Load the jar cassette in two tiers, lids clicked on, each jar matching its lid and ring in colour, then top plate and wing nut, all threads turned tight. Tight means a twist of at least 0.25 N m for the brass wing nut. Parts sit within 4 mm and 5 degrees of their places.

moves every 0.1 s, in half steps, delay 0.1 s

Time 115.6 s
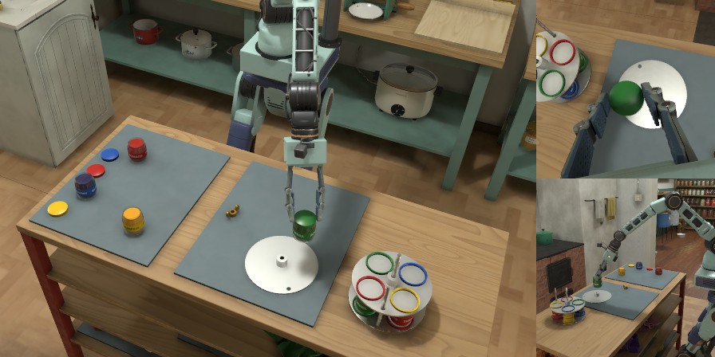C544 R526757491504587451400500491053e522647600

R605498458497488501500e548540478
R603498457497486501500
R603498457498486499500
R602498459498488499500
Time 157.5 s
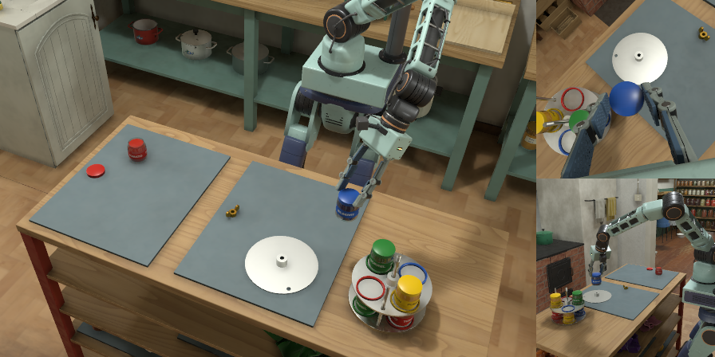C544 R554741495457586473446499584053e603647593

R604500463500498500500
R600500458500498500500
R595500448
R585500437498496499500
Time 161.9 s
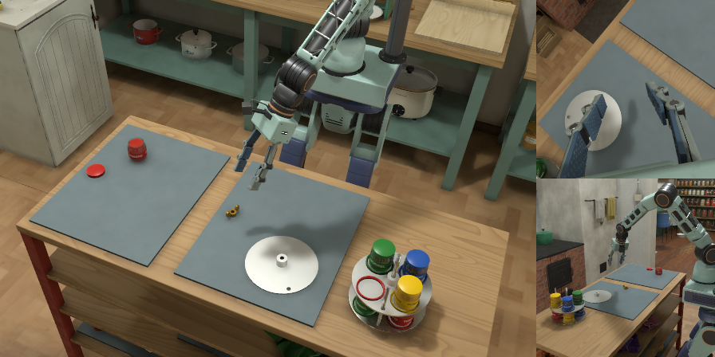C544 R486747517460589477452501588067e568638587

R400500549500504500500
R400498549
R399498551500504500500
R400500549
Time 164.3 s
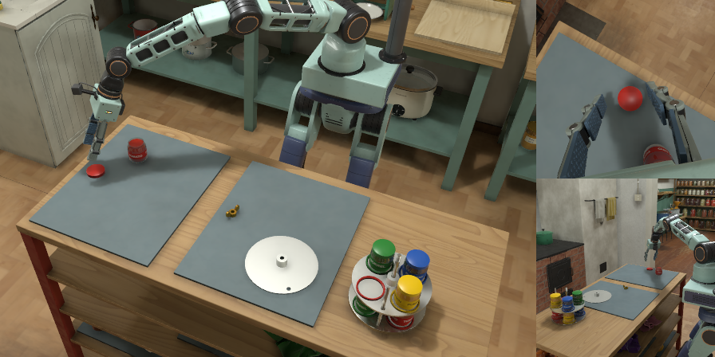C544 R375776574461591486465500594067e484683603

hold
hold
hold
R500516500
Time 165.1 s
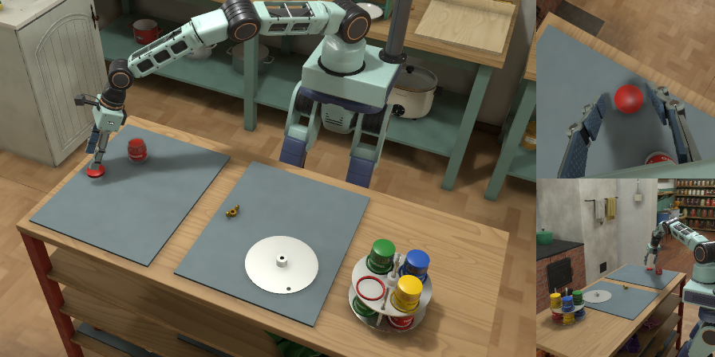C544 R375785574461591486465499594067e483688603

R500534500
R501522498
R501516498
R500510500
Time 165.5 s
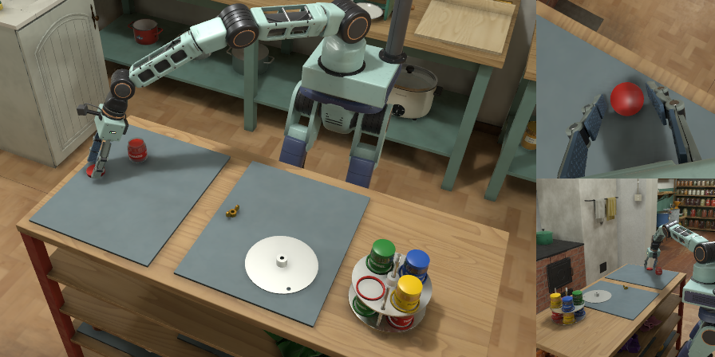C544 R375792573460591486465499594067e481693603

R500506500
R500504500
hold
hold
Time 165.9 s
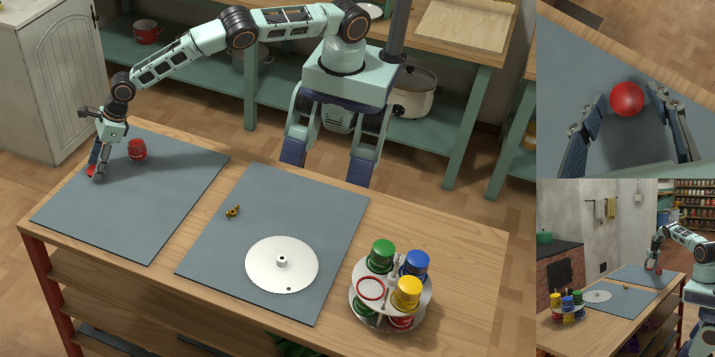C544 R375794573460591486465499594067e481694603

R500500500500500500473
hold
hold
hold
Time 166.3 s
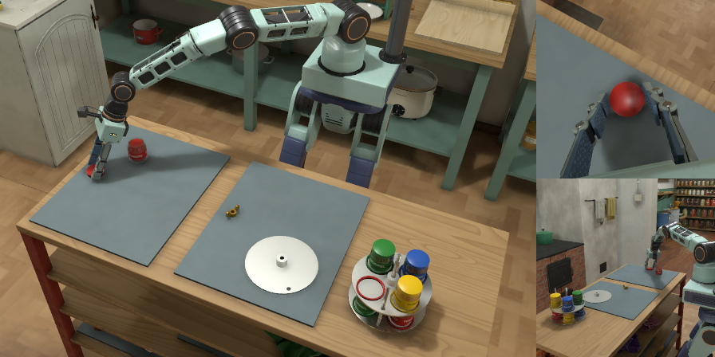C544 R375794573460591486465499594053e481694603

hold
hold
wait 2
R500482500
R502462501
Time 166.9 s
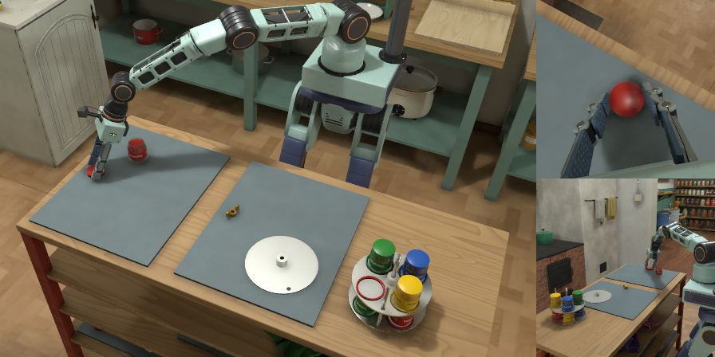C544 R375793573460591486465499594053e481694603

R512442507
R526434516
R547436524
R564448534
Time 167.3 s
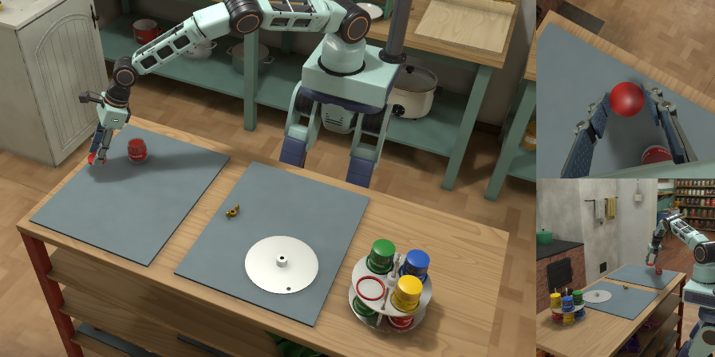C544 R379781576460590485465500594053e484683603

R572460539
R570470538
R554478531
R538484523e523466505
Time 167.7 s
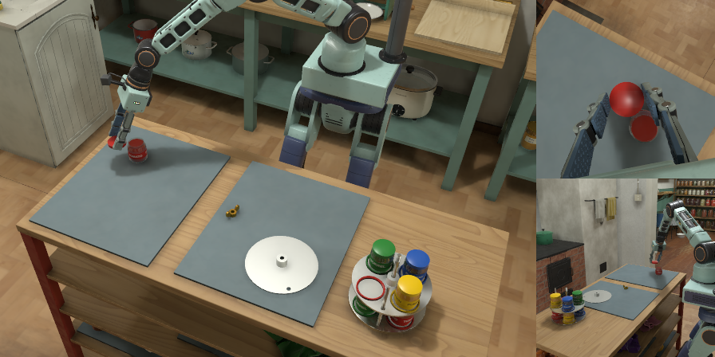C544 R394772584460590485465500594053e493661606

R519494511e513484498
hold
hold
hold
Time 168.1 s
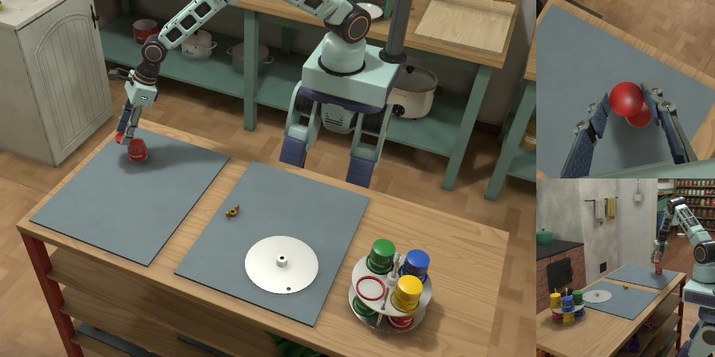C544 R398771586460591486465500594053e496656607

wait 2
R497498501
hold
R499500502
hold
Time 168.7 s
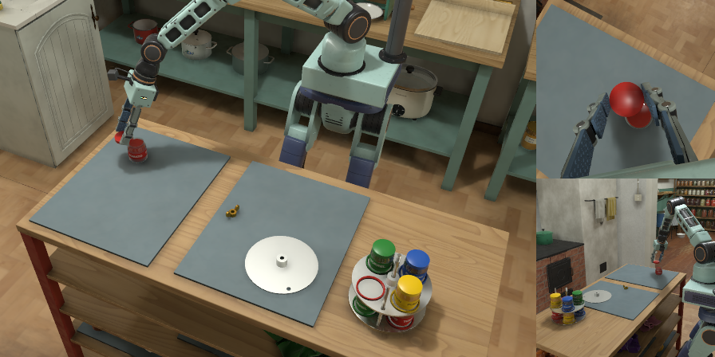C544 R397771586460591486465500594053e496657607

hold
hold
R514500511
R528502519
R533512522
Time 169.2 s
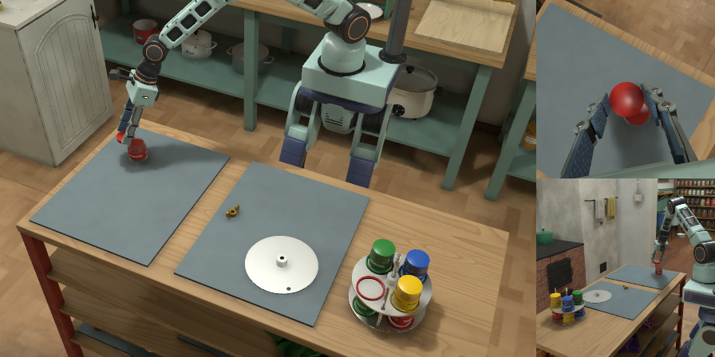C544 R399771587460591486465499594053e497656608

R530526520
R518532516
R506528506
R502524501
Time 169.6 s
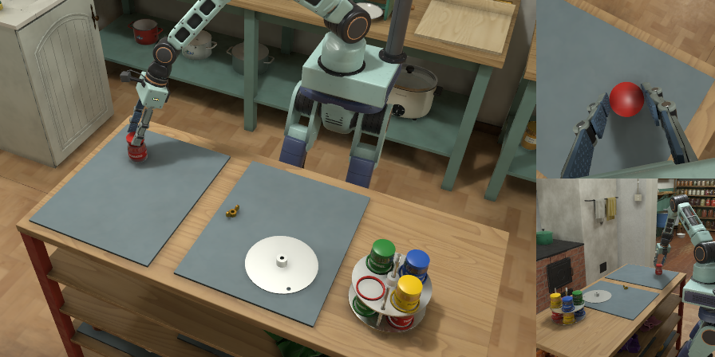C544 R405776591460591485465500594053e497653611

R500518500
R500512500
R500508500500500500510
R500504500500500500509
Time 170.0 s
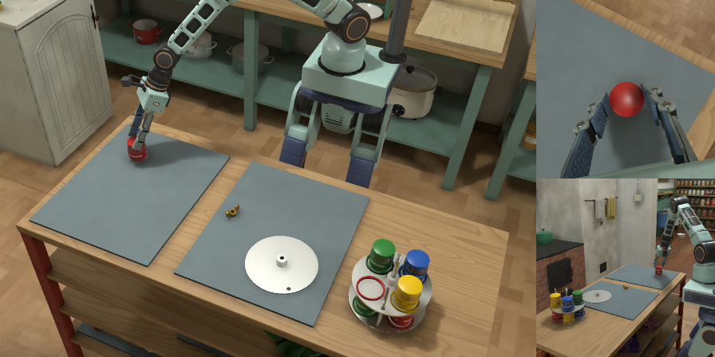C544 R405780591460591486465500594053e495655611

hold
hold
R500498500
R498486499
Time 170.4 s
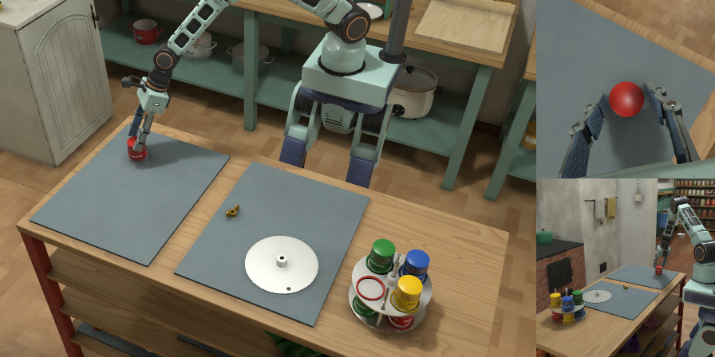C544 R405780591460591486465500594062e495655611

R495476497
R495480497
R494492499
hold
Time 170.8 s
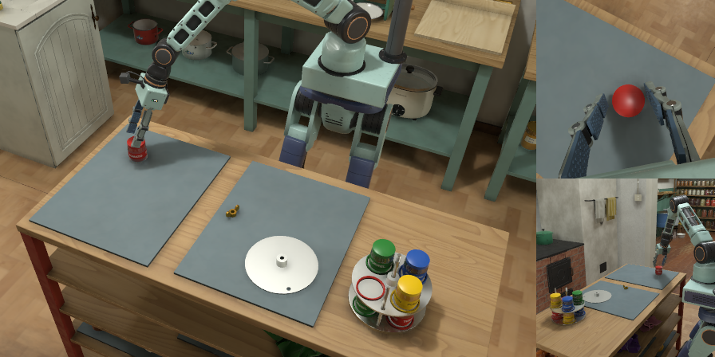C544 R404776591460591485465500594062e496654611

hold
hold
R500500500500498500478
hold
R500500500500500500500
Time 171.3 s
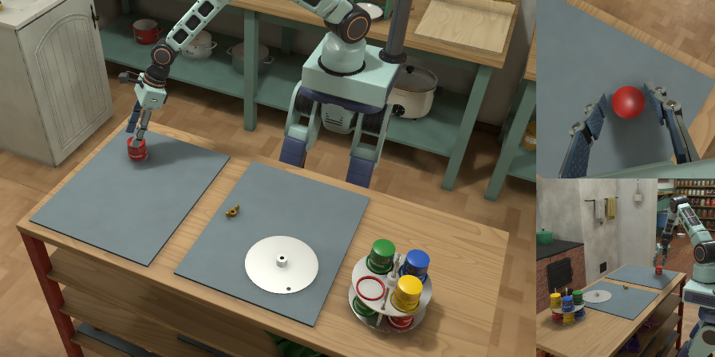C544 R403776591460591485464500593060e496654611

hold
hold
hold
R500502500
R500506500
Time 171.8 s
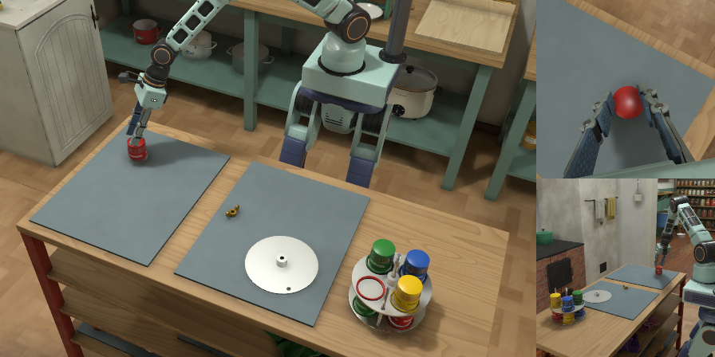C544 R403776591460591485464500593040e496654611

R500510500
R500510500
R503516499
R504528500
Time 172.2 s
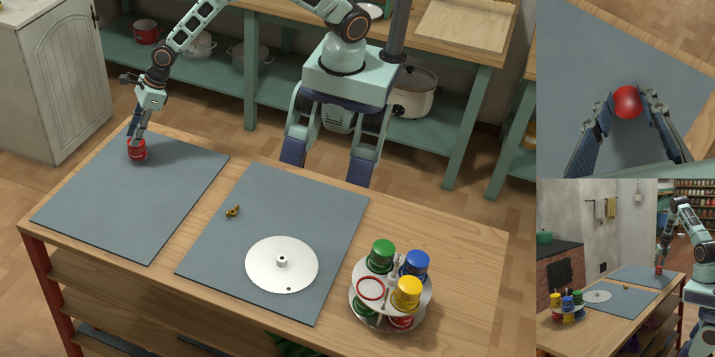C544 R403777591460590485464500593040e495655611

R506534501
R506534501
hold
hold
R503514499
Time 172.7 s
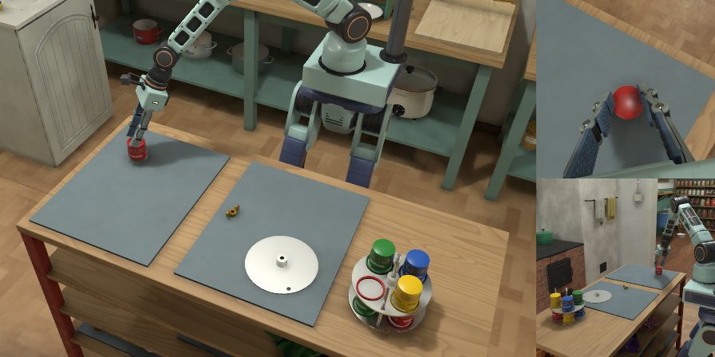C544 R403778591458590485464499593041e495655612

R500498500501500494524
R500494500
hold
hold
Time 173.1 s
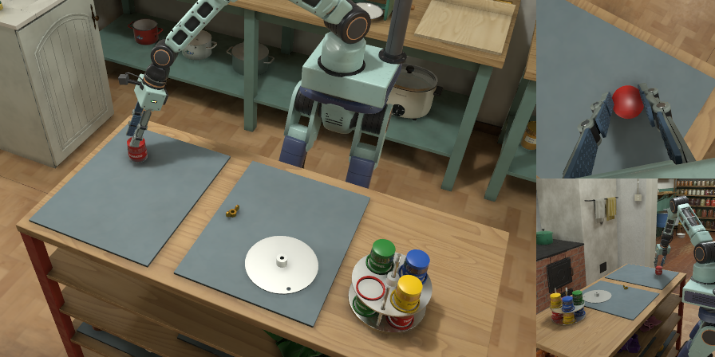C544 R403777591461591485465500593049e495655611

hold
hold
R502502501
R504512500
R508520502
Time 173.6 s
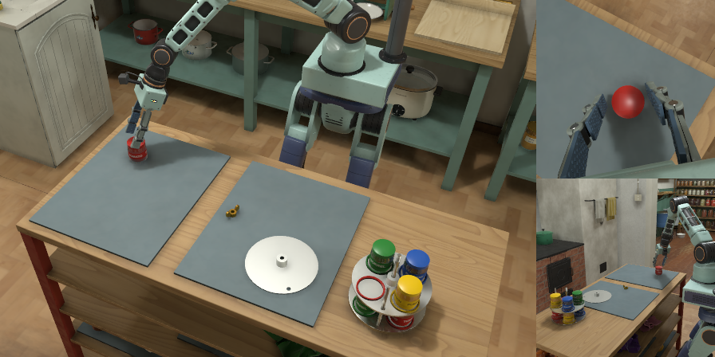C544 R403777591461591485464500593065e495655611

R506518501
R502508501
hold
hold
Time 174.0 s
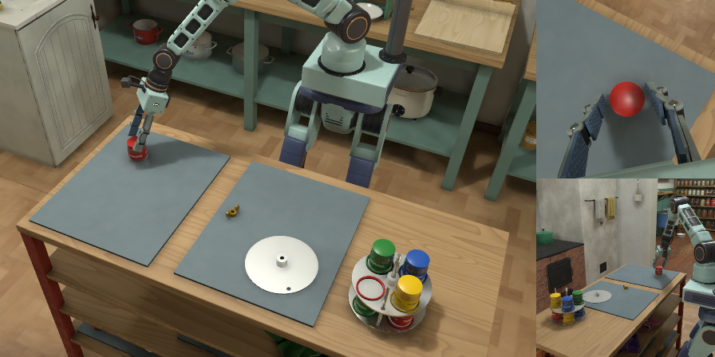C544 R404780591461591485465500593065e494656612

R500500500500500500475
hold
hold
hold
hold
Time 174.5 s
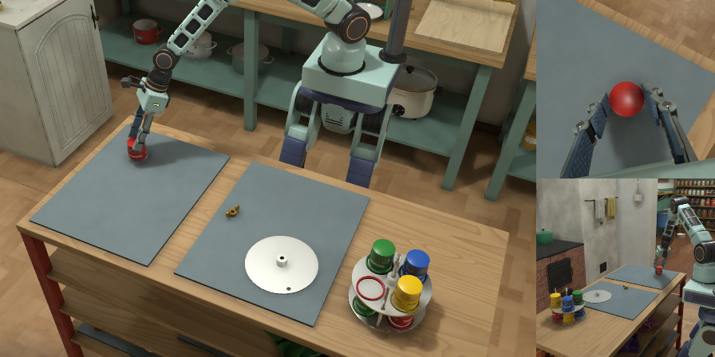C544 R404780591461591485465500594053e494656612

hold
R500488500
R501466498500498500500
R510438492502496501500
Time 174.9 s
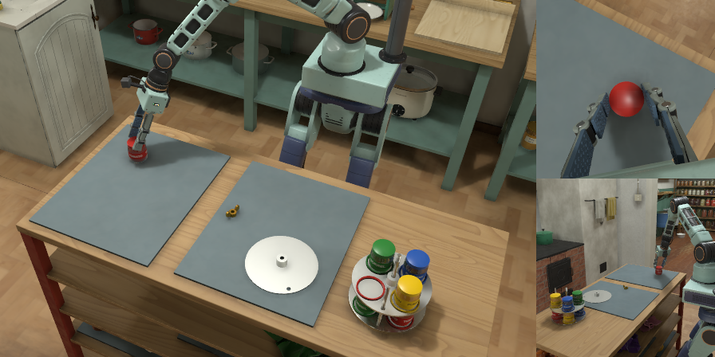C544 R405780591461591485464500593053e495655612

R524416480502492501500
R543418463500490500500
R560432448500488500500
R574454435500488500500
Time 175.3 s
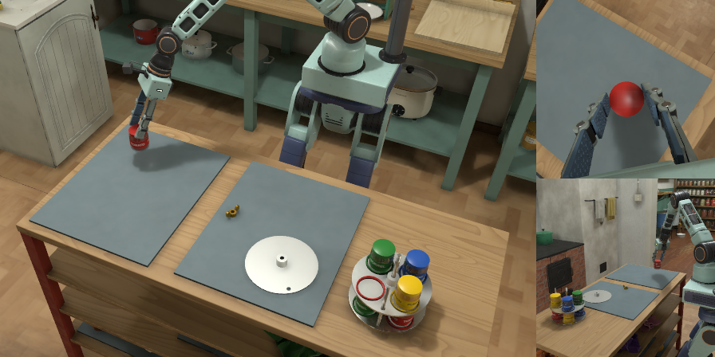C544 R410764587461591484460499591053e504646611

R579472431500488500500
R581484428500488500500
R584492427500488500500
R585496425498490499500
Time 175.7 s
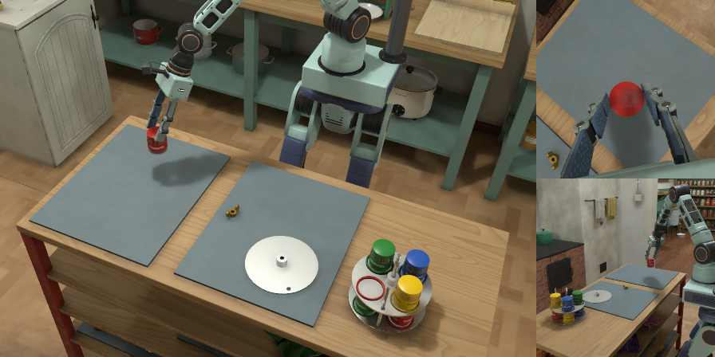C544 R426757572462591480451499587053e517638608

R583498429499490497500
R583500429501488498500
R584500427500488500500
R586498428500488500500e552496473
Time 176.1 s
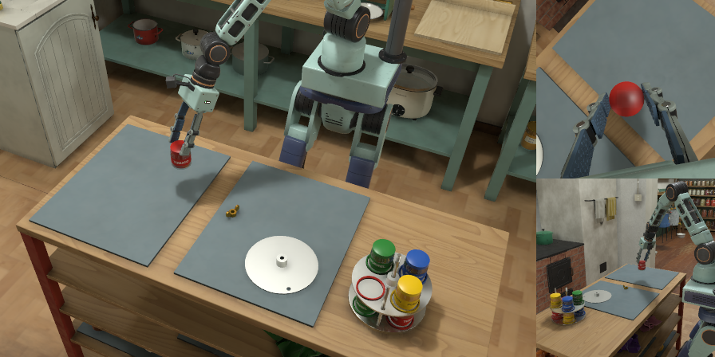C544 R445757556465591477444499583053e528635603

R585498430500488500500e552498473
R586500428498488499500e551500475
R584500427498488499500e548502475
R584500427501488498500e548504475
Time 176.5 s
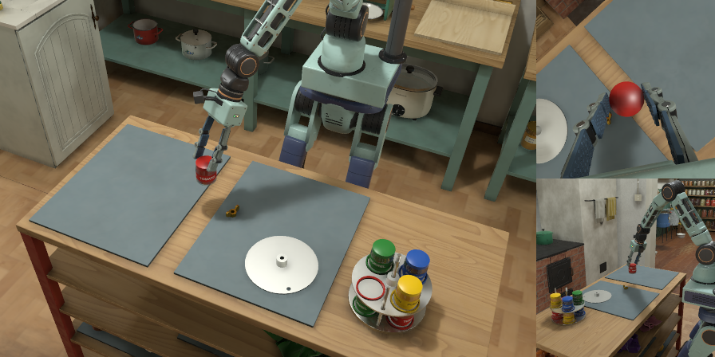C544 R463757540467591474437500578053e539634597

R584498427500488500500
R584498427500488500500
R586498428500488500500
R583498429498488499500
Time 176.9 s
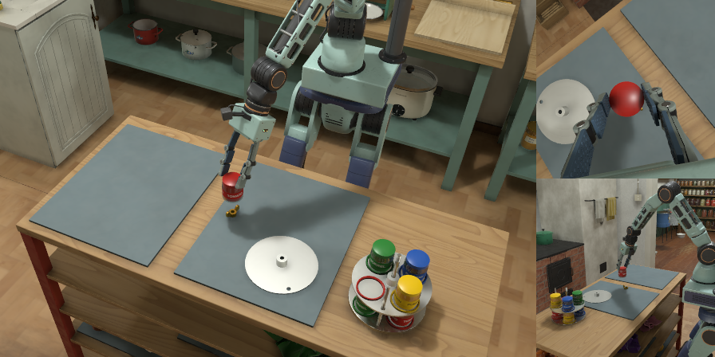C544 R482757524469591471430499572053e550635591

R584498427498488499500
R583498429500488500500
R586500428500490500500
R586498428497490501500
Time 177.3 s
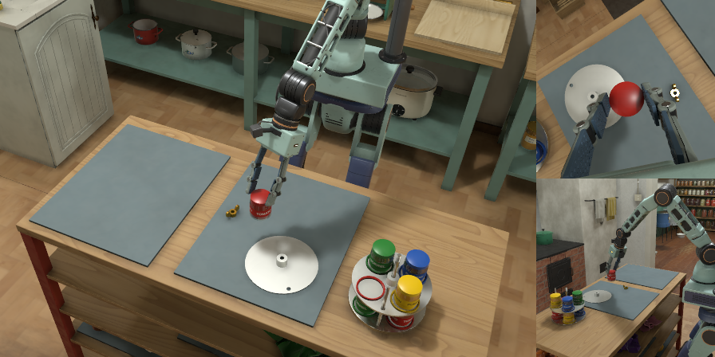C544 R500757508472591469424499566053e560639586

R586498428497488501500
R584498427498486499500
R583500429500488500500
R583500429500488500500
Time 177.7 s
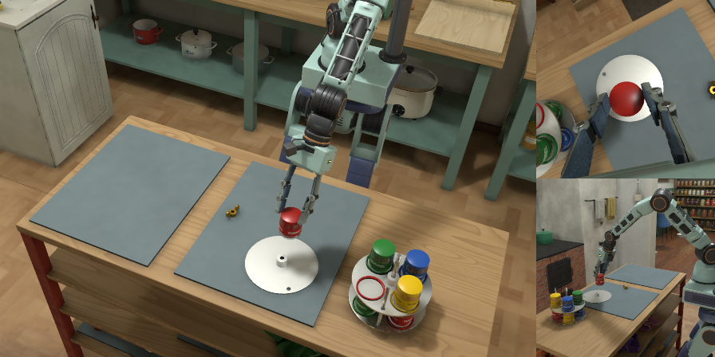C544 R518757492475591466419499559053e569644581

R586498428498488499500
R584498427498488499500
R583498429498488499500
R583498429497488501500
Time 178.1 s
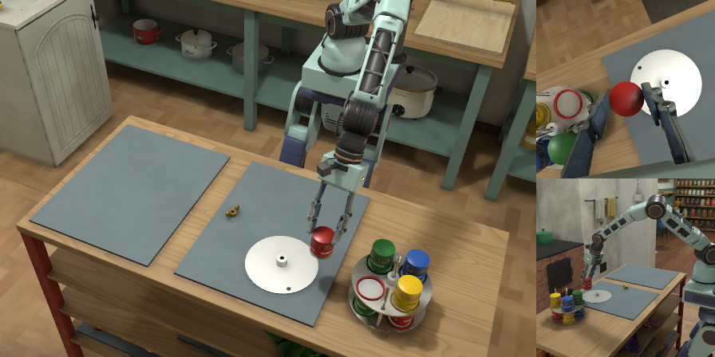C544 R537757476478591464414499552053e576651575

R583498429497488501500
R581498432498490499500e526556469
R568498443498490499500
R549502457498492499500
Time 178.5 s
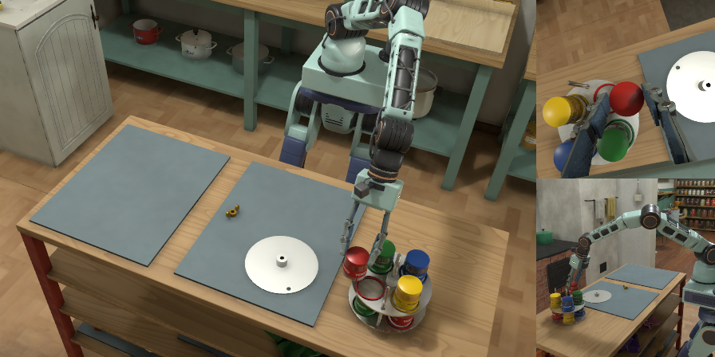C544 R554757461481591463411499545053e581663568

R526510476
R511516490498498499500
R504518498
R500514500
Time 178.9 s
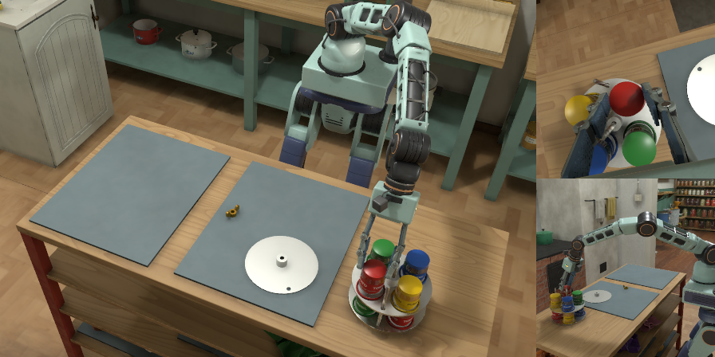C544 R562759454482591462409500541053e583669565

R499512502
R499506502
R500502500
hold
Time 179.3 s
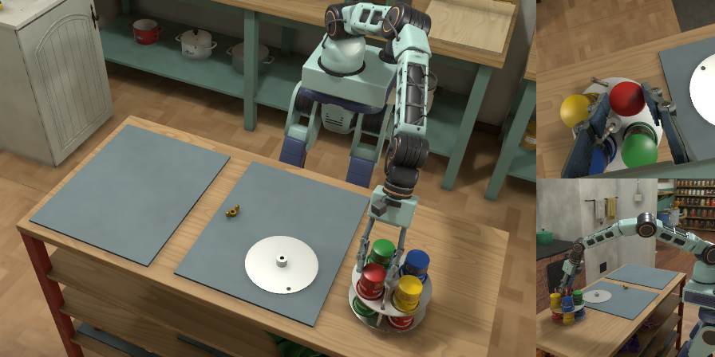C544 R562762454483590461409500541053e583670565

hold
R500500500502500501514
hold
hold
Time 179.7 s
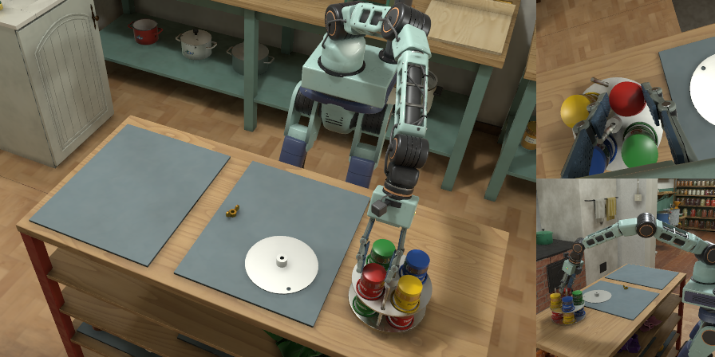C544 R562762454482591462409500541055e583671564

hold
R499498502
R500478500
R500450500502496501500
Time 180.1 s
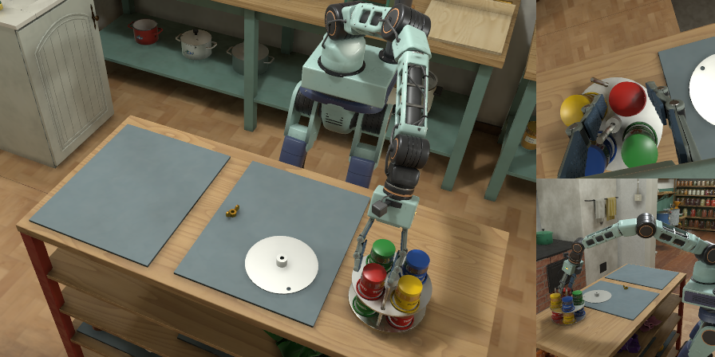C544 R562762454482591462409499541067e583671564

R500420500504488500500
R500400500507484500500
R500390500509480501500
R499390502511478502479
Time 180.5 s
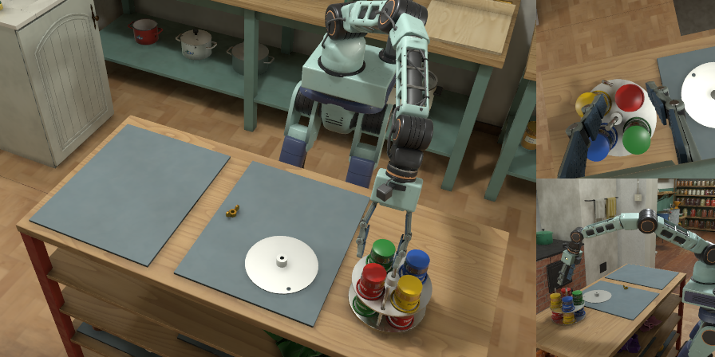C544 R562746454485592463406498534067e579665566

R489392507511480502500
R475400515510480499500
R451428531510480499500
R425458546509480501500
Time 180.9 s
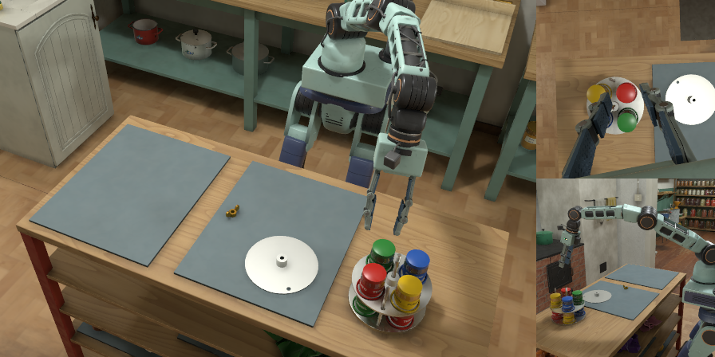C544 R559722456489594468402495519046e571663566

R410482555509480501500
R406494558510480499500
R404502558512480500500
R404502558511478502500e461474521
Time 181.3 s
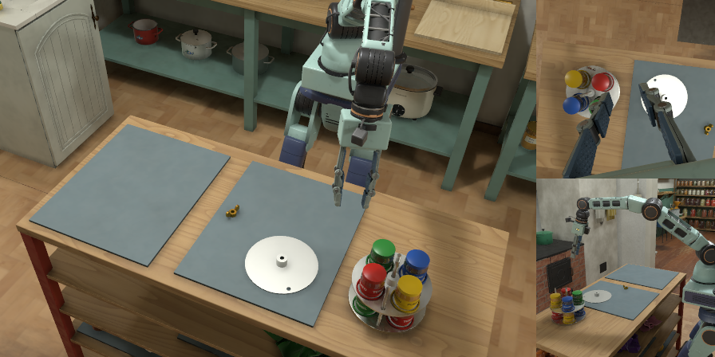C544 R541717467494596473400494503046e562653572

R405502559511478502500
R409508557511480502500
R416532550511480502500
R433556541509480501500
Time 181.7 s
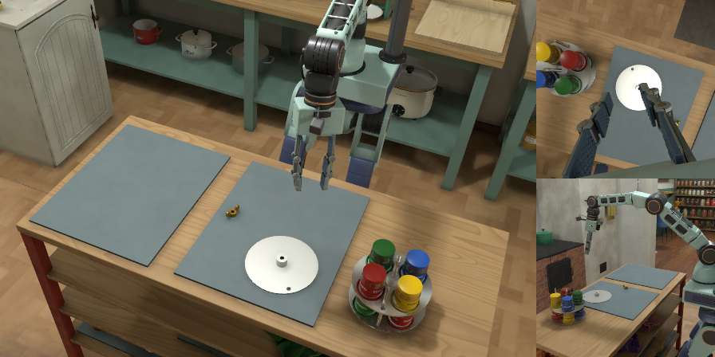C544 R521718480497598480401494487046e553648577

R459584524511480502500
R484602511511480502500
R497612501511480502500
R499614502509480501500
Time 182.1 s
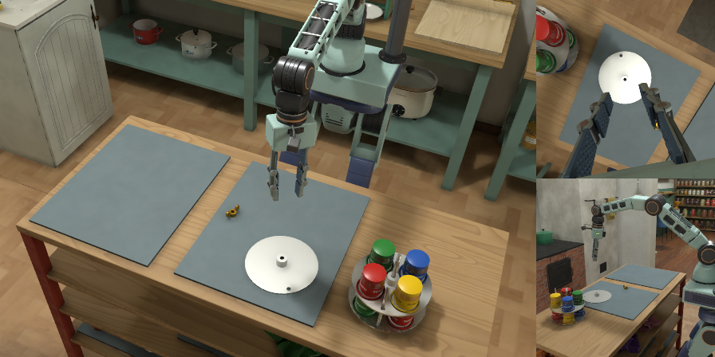C544 R511734486499599487404495471046e547652575

R499612502509480501500
R500610500509480501500
R501608498508480502500
R502608501508482502500e497562466
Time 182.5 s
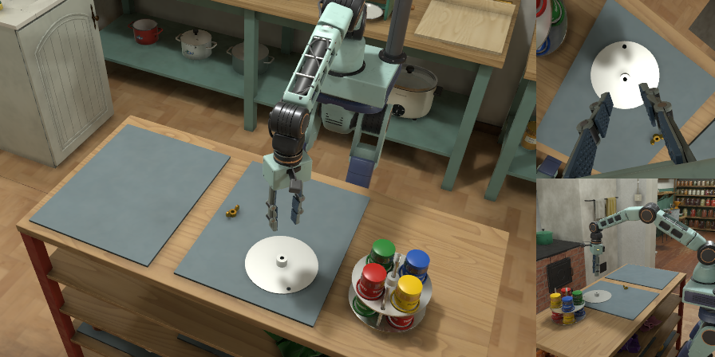C544 R511759486500600495410498456046e544663567

R500586500506486501500e499554474
R500562500504488500500
R500530500
hold
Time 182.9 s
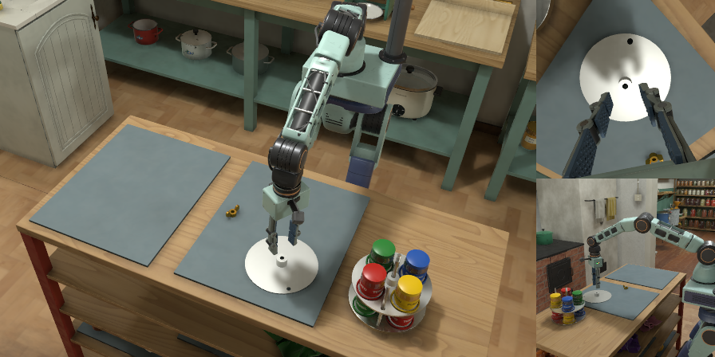C544 R511778486500600500416500446046e543675561

R500498500500500500500
R500500500
hold
R500502500
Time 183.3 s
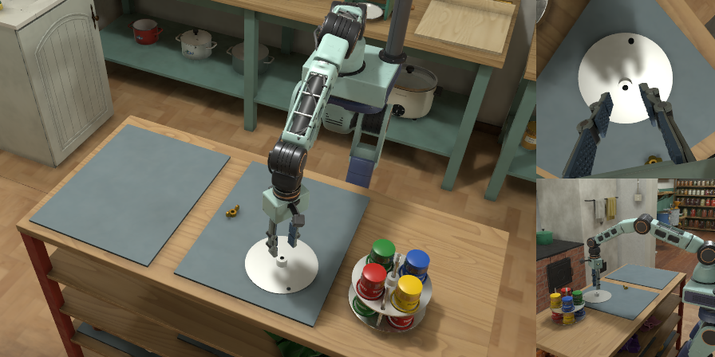C544 R511779486500600501416500445046e542676561

R502518501
R502538501
R500546500
R498542499
